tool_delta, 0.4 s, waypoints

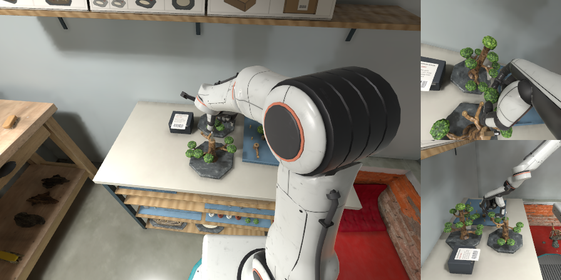R 27 612 619, -11 99 7, 53 0 85, 22, tips 24 37 155, 24 97 156, 9 64 92, -14 60 82, -31 59 74. Base. Camera 786, 0 76 65, 100 0 0

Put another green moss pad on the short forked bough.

R506483514500500500484t500503499i500496499m500500499r500500499l501500500 B500500500
